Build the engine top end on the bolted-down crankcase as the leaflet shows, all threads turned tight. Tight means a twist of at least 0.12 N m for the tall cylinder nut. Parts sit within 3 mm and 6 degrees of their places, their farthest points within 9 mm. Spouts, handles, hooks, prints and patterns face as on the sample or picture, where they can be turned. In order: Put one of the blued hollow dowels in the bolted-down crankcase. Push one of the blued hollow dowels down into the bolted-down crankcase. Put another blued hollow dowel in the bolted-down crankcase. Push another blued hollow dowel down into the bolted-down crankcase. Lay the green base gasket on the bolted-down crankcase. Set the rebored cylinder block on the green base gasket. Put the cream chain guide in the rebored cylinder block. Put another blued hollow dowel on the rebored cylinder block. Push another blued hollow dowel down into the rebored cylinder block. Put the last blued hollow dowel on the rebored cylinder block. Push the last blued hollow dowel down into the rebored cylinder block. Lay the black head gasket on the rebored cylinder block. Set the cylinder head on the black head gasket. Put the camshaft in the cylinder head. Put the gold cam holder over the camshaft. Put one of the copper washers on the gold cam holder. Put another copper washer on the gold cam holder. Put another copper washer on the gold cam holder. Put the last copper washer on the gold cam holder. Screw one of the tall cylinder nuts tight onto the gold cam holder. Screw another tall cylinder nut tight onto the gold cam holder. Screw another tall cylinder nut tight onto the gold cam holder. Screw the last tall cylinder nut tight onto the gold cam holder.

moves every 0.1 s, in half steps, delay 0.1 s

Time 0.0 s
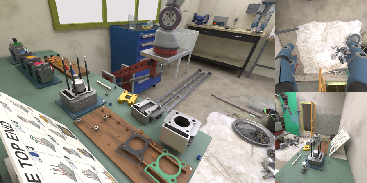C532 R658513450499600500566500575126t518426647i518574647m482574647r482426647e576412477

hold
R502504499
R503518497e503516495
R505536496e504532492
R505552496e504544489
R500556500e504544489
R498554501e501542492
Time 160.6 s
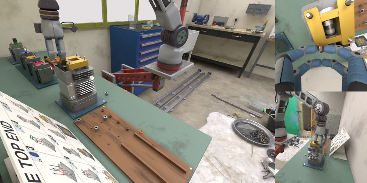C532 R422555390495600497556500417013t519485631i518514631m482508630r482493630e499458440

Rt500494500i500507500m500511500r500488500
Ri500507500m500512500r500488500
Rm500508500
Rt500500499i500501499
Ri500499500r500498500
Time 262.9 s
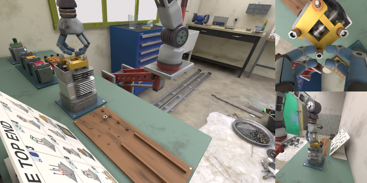C532 R436553407500600509400501492018t518483631i518517631m482517630r482483630e508449447

R505500550
R484502544
R474502516
R479500474
R495500450
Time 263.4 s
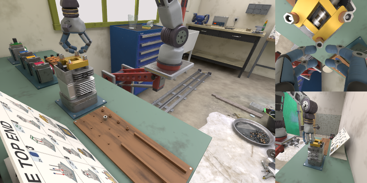C532 R434553413500600509400501493018t518483631i518517631m482517630r482483630e508447450

R516500456
R526500484
R523500528
R506500549
R500500544
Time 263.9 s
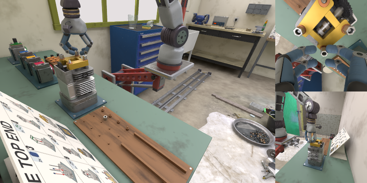C532 R438553410500600509400501492021t518483631i518520632m482517630r482483630e510448448

hold
R500500503
hold
hold
R486500499
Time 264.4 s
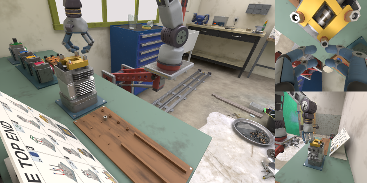C532 R438553414500600509400501492018t518483631i518517631m482517630r482483630e510446451

R474500493
R476502470
R495500450
R516502456
R526500484
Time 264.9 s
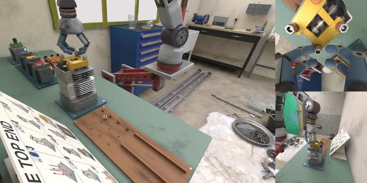C532 R435553408500600509400501492019t518482631i518517631m482517630r482483630e507449448

R523500528
R505498550
R484500544
R473502514
R480502472
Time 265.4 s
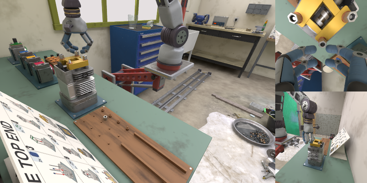C532 R436553414500600509400501492018t518483631i518518631m482517630r482483630e510447450

R495500450
R516500456
R526500484
R523500528
R505500550
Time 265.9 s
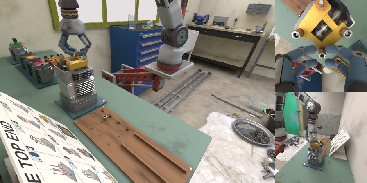C532 R438553407500600509400501492018t518483631i518517631m482517630r482483630e509449447

R484500544
R473502514
R477500472
R495500450
R516500456
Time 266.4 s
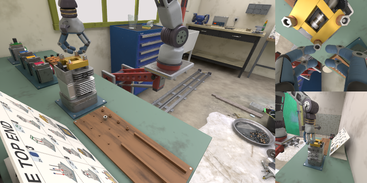C532 R434553412501600509400501492019t518482631i518517631m482517630r482483630e507448449

R526502484
R523500528
R505500550
R484500544
R473502514
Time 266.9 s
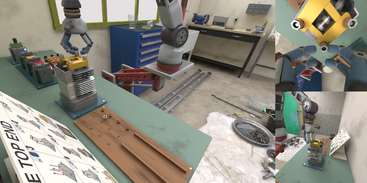C532 R437553411500600509400501492021t518483631i518520632m482517630r482483630e510447449

R479500474
R495500450
R516500456
R526500484
R523500528
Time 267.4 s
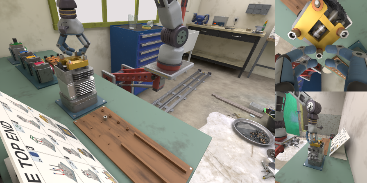C532 R436553407500600509400501492018t518483631i518517631m482517630r482483630e507449446

R505500550
R484502544
R474502516
R479500471
R495500450
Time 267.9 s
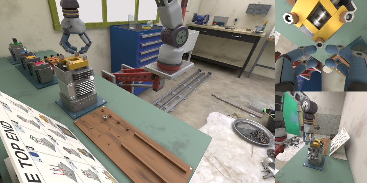C532 R434553413500600509400501493018t518483631i518517631m482517630r482483630e508448450

R516500456
R526500487
R521500526
R503500549
R484500544
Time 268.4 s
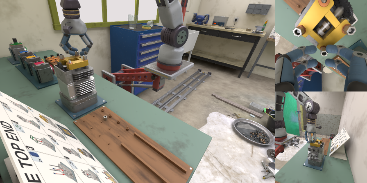C532 R438553410500600509400501492020t518483631i518520632m482517630r482483630e509448448

R474502516
R480502472
R494500451501496502500t500498500i500501499m500502500r500498500
R507498458506480501500i500501500
R509498480510460502500
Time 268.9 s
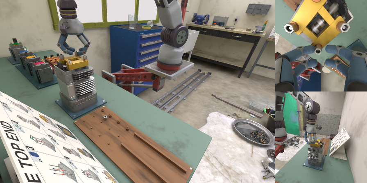C532 R434553408500600509400501490021t518480631i518517630m482517630r482483630e507449448

R504500505514430504500
R495498509513408507500
R486496509513402507500
R487496503512412508500
R490500500508446507500
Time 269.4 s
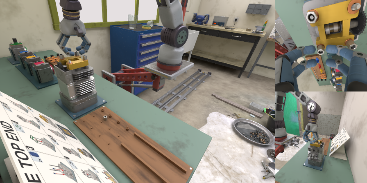C532 R434553409488598516423501437021t518481631i518518631m482518630r482482630e511448446

R496500501503478503500
hold
R500500500
hold
R500500497500494500500
R499500496501480502500
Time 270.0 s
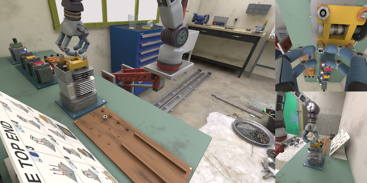C532 R432553409482597515440501420021t518481631i518518631m482518630r482482630e512447447

R498500494500458503500
R497500493498434501500
R495498491500428500500
R497498493500442500500
R499500496500466503500t500504500i500496500m500497500r500503500
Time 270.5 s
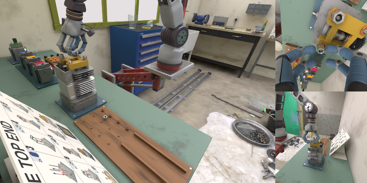C532 R431553407477597506476500403021t518481631i518518631m482518630r482482630e514445449

R502500499501484507500t500506500i500495500m500495500r500505500
R502500499502496509500i500495500
Rt500504500i500495500m500495500r500505500
Rt500498500i500499500m500495500r500505500
Rm500495500
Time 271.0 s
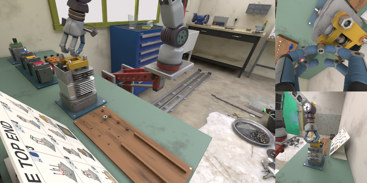C532 R431552406472596503491501400012t518486631i518514631m482514631r482486630e516444450

R500500500500506500500i500500499m500495500r500505500
R500500503500516500500m500495500r500505500
R501500504500536500500m500495500r500505500
R502500509500560500500t500502500i500499500m500499500r500500499
R503500510500580500500t500509495i500487493m500490493r500510493
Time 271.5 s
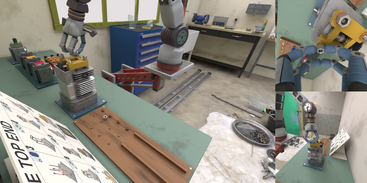C532 R431552407472596506480501402015t518484631i518514631m482507631r482493631e516444449

R504500512500590500500t500517490i500477485m500479484r500520484
R509500511500594500500t500521485i500471477m500474477r500527478
R510500510500596500500
R512500508500596500500t501520486i500470478m500475479
R512500506502596499500
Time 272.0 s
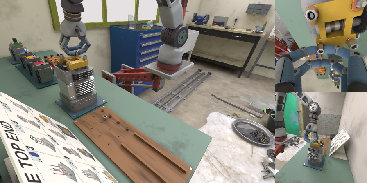C532 R433552409484596524418501442011t517486631i518514630m482505629r482495629e511448444

R514500504502596499500
R513500503502598499500
R514500501500598500500
R514500499500596500500
R515500496500596500500
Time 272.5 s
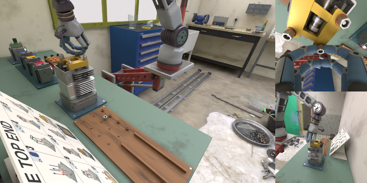C532 R437552410507595529402501521009t519487631i518512630m482505629r482495629e504454441

R513500494500598500500
R511500491500596500500
R508502488500590500500t500520483
R506502488500576500500
R505502491499554498500
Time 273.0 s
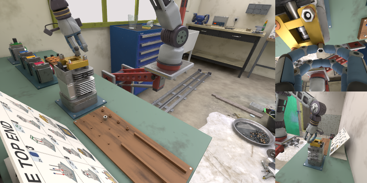C532 R440552408525595516447500585011t519486632i518513631m482505629r482495629e500456443

R506502495499532498500
hold
Rt498520485
hold
hold
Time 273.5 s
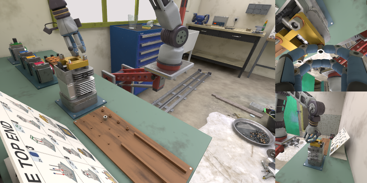C532 R440552407529595508472500596010t520487631i518513631m482505629r482495629e499456445

R506500501502498496500t500516489i501476484m500480485r500520485
R506500501502498493500t501506496i500491496m500492496r500508496
R506500501502498493500t501500499i500499500m500499500r500501500
Rt501499500i500501500m500501500r500499500
Rt500498500
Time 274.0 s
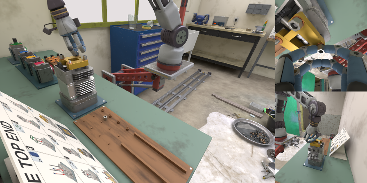C532 R441552407532594509472500596011t518486631i518513631m482506630r482494629e497457444

Rt500498500m500500499r500499499
Rt500496500i500502499m500502499r500498499
Rt500493500i500506500m500508500r500492500
Rt500495500i500506500m500511501r500490501
Rt500498500i500503500m500510501r500491502
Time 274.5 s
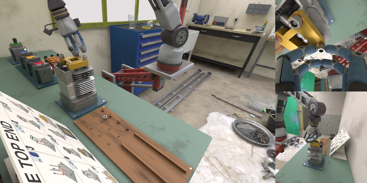C532 R441552407532594510472500596017t518483631i518516631m482508629r482492629e497457444

Rt500501499r500494501
R500496500t500502499
R500480500
R503464495498498501500t500501500i500499500
R513450481497494503500
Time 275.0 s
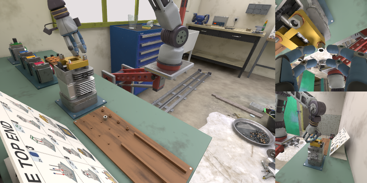C532 R441551407532594510472500596023t518481630i518520631m482519630r482481630e498457444

R530450458494488502500m500501500r500499500
R552462427489480506500
R568488403485472510500
R577522394480466514500
R570554399479460515500i500501500
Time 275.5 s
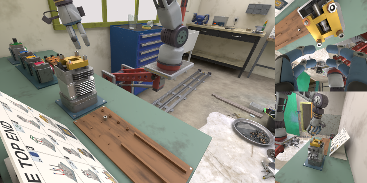C532 R450541394527596507459505591022t518481630i518519631m482519630r482481630e507452442

R562584411480456516500
R552604424481456518500
R544618436481456521500
R536622445482456522500
R532628451486456521500
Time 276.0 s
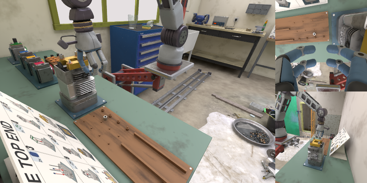C532 R465562372512599498428510569023t518481631i518520631m482519630r482480630e514452432

R529630456488460520500
R525626461491466518500
R519610469491474515500
R512582477495484509500
R508550488497492505500
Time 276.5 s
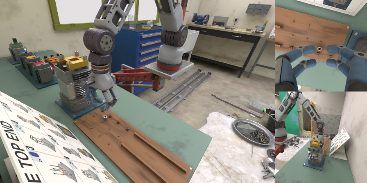C532 R471593361498600490409502542023t518481631i518520631m482519630r482480630e512462419

R505522493
R502506499
hold
hold
R497510500
R497522500
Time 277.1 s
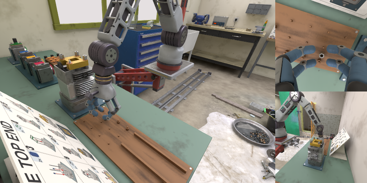C532 R472600360496599489408500539023t518481631i518520631m482519630r482480630e512465416

R496534498
R497536497500502500500
R497532497
R499526498t500502500i500498500m500498500r500502500
R500514500504500499500t500505500i500495500m500495500r500505500
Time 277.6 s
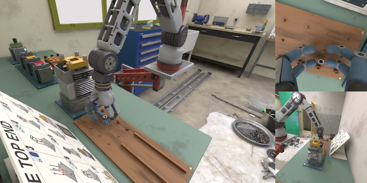C532 R472607359496599489408500539023t518481631i518520631m482519630r482480630e509470413

R500506500507500497500i500495500
Rt500504500i500495500m500495500r500505500
R500500500t500498500i500499500m500499500r500501500
Rt500503498i500492496m500492496r500508496
Rt500509494i500484490m500484490r500516490
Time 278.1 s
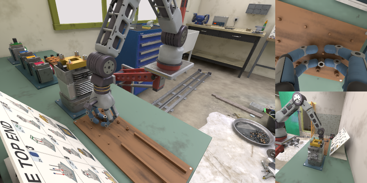C532 R471609359497600492408501539013t518486631i518515631m482515631r482485631e508472411

Rt500514491i500479485m500478485r500522485
Rt500509494i500486491m500481488r500519488
Rt500496504i500508506m500500501r500500501
R500492500t500495505m500500502r500500502
R500478500
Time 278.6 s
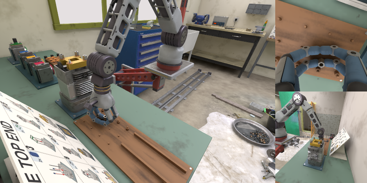C532 R472609359497600492408501539000t518492626i518504625m482513629r482487629e508472411

R494456502500492500500
R488430507502480499500m500498500r500502500
R474404516502460499500m500498499
R465382523502440499500i500501500m500497499r500503499
R454370529502424499500
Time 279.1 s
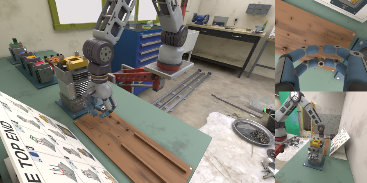C532 R470598360498600492405501531009t518487630i518512630m482514632r482486632e510464417

R448366532502416499500m500497498r500503498
R442370537499412498500
R439374539499410498500m500497498r500504498
R434384543497416500500
R430398547497428500500r500504498
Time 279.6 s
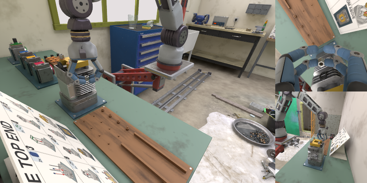C532 R458566368505600492407502465009t518487630i518513631m482514631r482486631e512454432

R432424547497446497500m500496498
R446456536499466498500
R466484522500484500500r500504498
R485494510500494500500
Rr500504497
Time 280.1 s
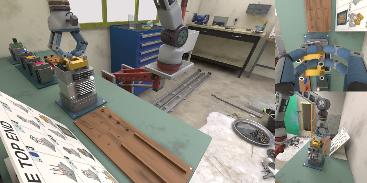C532 R442546378509599493434501424010t518487630i518513631m482514631r482486631e507453438

hold
Rm500495497r500505497
hold
hold
Rr500505498
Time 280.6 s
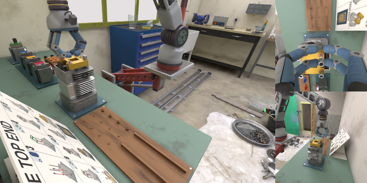C532 R442546379509599493435501424010t518487630i518513631m482513631r482487630e507453438

R500504500
R501512502498500501500m500495498
R501518502
R501520502
R500518500
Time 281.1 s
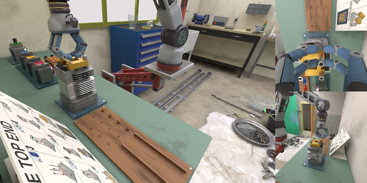C532 R442549379509599492435500424010t518487630i518513631m482513631r482487630e507453438

R500516500499500498500
R500512500m500494497
R500510500r500506498
R500506500
Rm500494498
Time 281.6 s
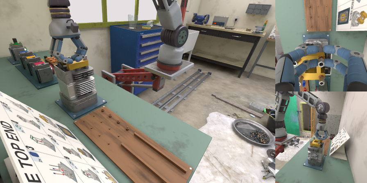C532 R442552379510599492435500424010t518487630i518513631m482513630r482487631e505454438

Rm500494498
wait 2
R499502498500512500500
R497502497500528500500r500506498
R495502494500550500500
R491502492500570500500
R489502493500582500500
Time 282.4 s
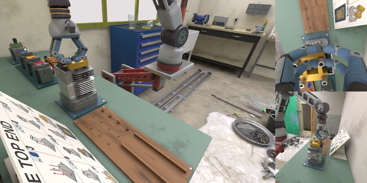C532 R441552379508599491426500433010t518487630i518513631m482513631r482487631e506454438

R488502494500580500500
R492502496500562500500m500494498
R495502497500542500500t500498500i500502500m500496498r500504498
R497500497503522500500t500496500i500504500m500499498r500501498
R499500493507508499500
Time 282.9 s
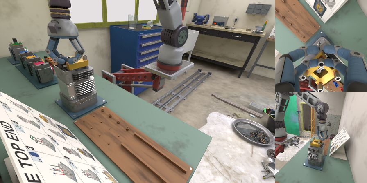C532 R439552377501599488401500489010t518487630i518513631m482513631r482487631e507453438

R500498484m500499498r500500499
R502498477m500500498r500500499
R509498482m500500499r500499500
R514500499m500502501r500498501
R510500528m500503502r500497501
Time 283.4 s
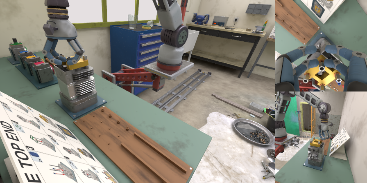C532 R439552374501600492400501493017t518483630i518517631m482514629r482486629e506455435

R499500550
R484502547
R473502517
R479502474
R495500450
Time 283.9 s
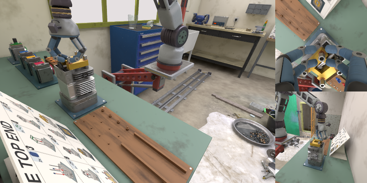C532 R438552381501600491400501493017t518483630i518517631m482517631r482484630e506453439

R518500455
R527500486
R520498528
R503500549
R484500544
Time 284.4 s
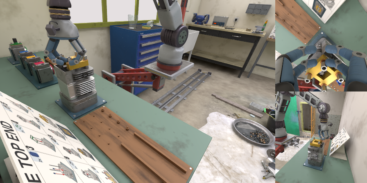C532 R440552376501600491400500493017t518483630i518517631m482518631r482483630e507454437

R474502516
R479502474
R495502450
R516500456
R527500486
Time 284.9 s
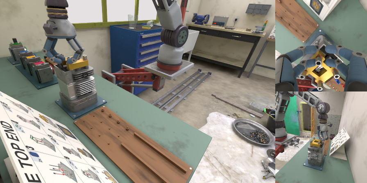C532 R437552376502600492400501493017t518483630i518517631m482517631r482480631e505455436

R521498526
R505500550
R484500544
R473500514
R479502471
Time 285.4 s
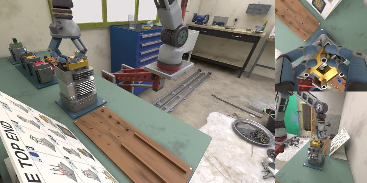C532 R439552381501600491400501493017t518483630i518517631m482518631r482483630e507452439

R495502450
R516502456
R527500486
R521498526r500501500
R505500550
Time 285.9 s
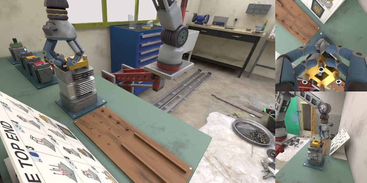C532 R439553374501600492400501493017t518483630i518517631m482517631r482483630e506455435

R482500545
R474502516
R480500472
R495500450
R516500456
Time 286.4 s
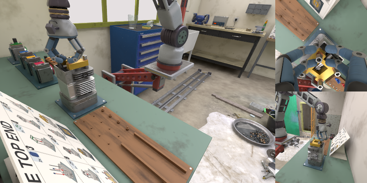C532 R437552379502600492400501493017t518483630i518517631m482517631r482482631e505454438

R527500486r500503499
R521500526
R505500550
R484502544
R474502516
